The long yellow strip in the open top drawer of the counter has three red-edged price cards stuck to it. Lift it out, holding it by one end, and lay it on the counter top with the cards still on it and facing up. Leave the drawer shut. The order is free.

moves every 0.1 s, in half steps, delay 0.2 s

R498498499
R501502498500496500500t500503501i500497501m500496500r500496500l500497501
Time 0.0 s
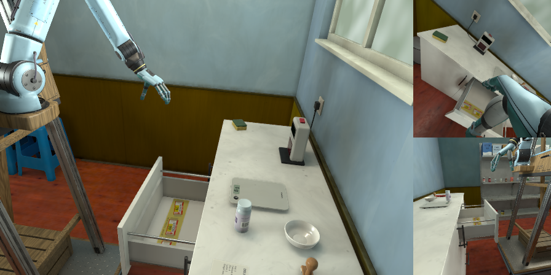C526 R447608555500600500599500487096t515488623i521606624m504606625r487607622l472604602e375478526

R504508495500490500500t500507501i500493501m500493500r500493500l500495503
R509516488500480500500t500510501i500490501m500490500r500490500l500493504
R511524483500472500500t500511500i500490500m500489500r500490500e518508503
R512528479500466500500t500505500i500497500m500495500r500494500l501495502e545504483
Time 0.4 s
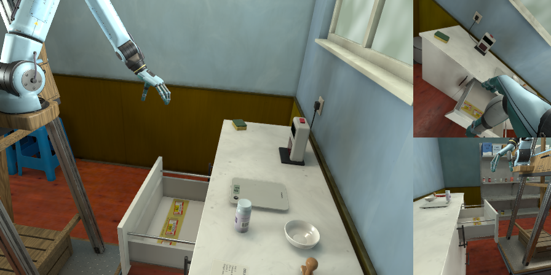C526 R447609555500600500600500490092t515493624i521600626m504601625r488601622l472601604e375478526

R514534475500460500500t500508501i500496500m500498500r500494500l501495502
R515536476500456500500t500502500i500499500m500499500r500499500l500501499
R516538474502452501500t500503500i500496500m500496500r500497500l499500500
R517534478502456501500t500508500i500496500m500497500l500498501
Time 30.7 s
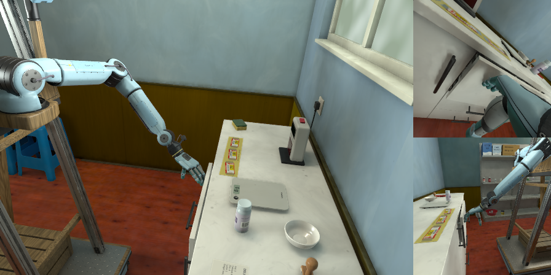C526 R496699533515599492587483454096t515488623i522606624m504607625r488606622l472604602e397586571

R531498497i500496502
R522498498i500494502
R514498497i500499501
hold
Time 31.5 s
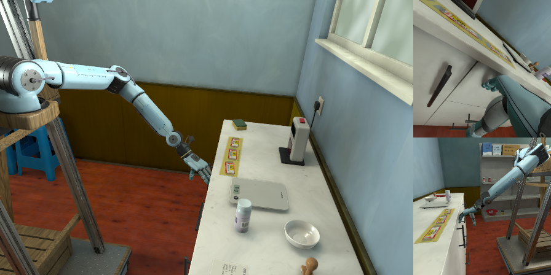C526 R505699532515598492587483454096t515488623i521601626m504604626r488606622l472604602e400592567

Ri500509497m500505499
Ri501509497m500505499
Ri501510496m500505499
Rm500505499
Ri501510496
Ri501510496m500505499
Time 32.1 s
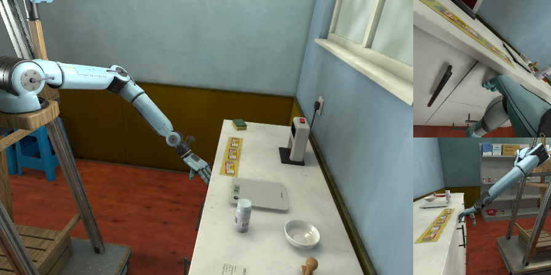C526 R504699532515598492587483454096t515488623i521603625m504605626r488606622l472604602e400592567

hold
R503498497
Ri501508497m501505499
hold
Ri502507498
Ri501506498
Ri501504499
Ri501503499m500505498
Ri501502500
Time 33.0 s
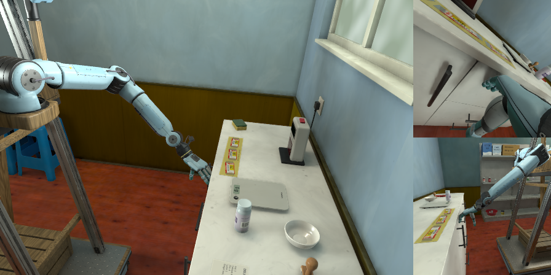C526 R504699532516598492587482454096t515488623i521603624m504606626r488606622l472604602e400592568

Ri501500500
Ri501499500
Ri501500500m500507498
Ri500501500
Ri499500501m501508498
Ri499502500m501509498
Ri500505498
Ri500506498
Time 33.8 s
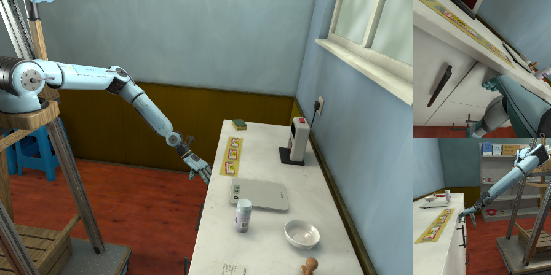C526 R505699532516598492587482454096t515488623i521602625m504604625r488606622l472604602e400593568

Rm501509498
Ri500507497
Ri500507497
Ri500508497
hold
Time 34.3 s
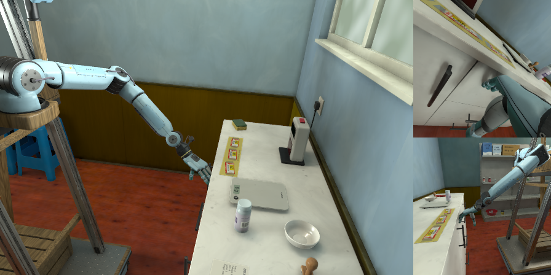C526 R504699532516598492587482454096t515488623i521602625m504606626r488606622l472604602e400593568

Ri501509496
Ri501509496
Ri501510496m500508498
hold
Ri501511495
Ri502511495
Rm500507497
Ri502512495m500506497
Rm500506498
Ri502513494
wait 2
Ri503514494
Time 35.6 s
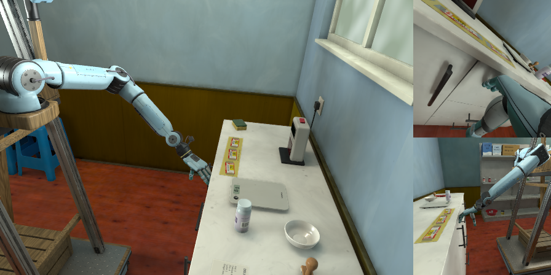C526 R504699532515598492587483454096t515488623i520604625m504608625r488606622l472604602e400592568

Rm500505499
hold
R498494499i503514494m501504499
R487492500i503515493
R464486504m500503499
R440478507m500498500
R421478511i501506497m499496501
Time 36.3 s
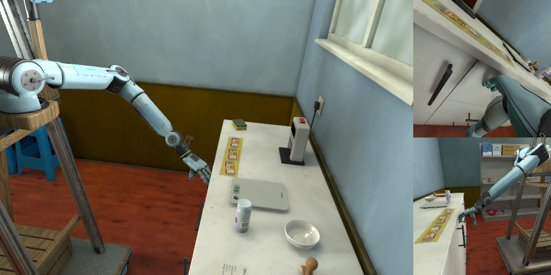C526 R503699532515599492587483454096t515488623i522607624m505611624r488606622l472604602e400591568

R415478511i498495502m500496501
R429482508i498492504m500497501
R447486506i498493503
R469490503
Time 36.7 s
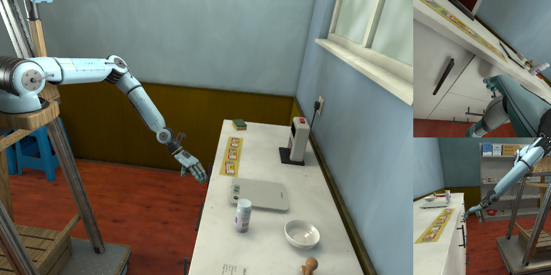C526 R492695534516598492587482454096t515488623i523613621m504608625r488606622l472604602e397580571

hold
hold
hold
hold
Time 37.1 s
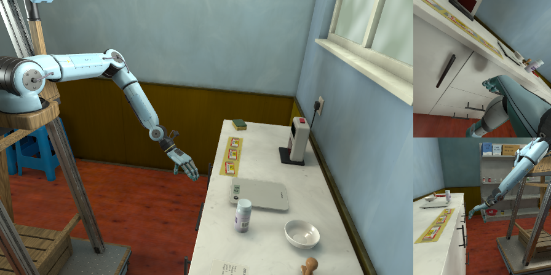C526 R485694535515598492587483454096t515488623i521606624m504606625r488606622l472604602e394576573

hold
hold
hold
hold
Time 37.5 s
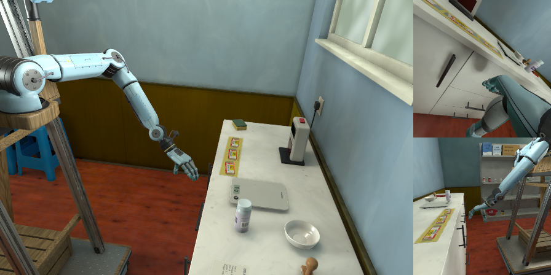C526 R485694535515598492587483454096t515488623i521606624m504606625r488606622l472604602e394576573

hold
hold
hold
hold
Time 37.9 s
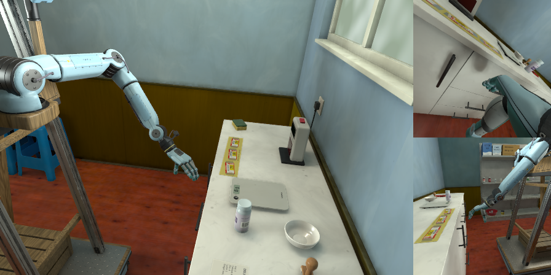C526 R485694535515598492587483454096t515488623i521606624m504606625r488606622l472604602e394576573

done
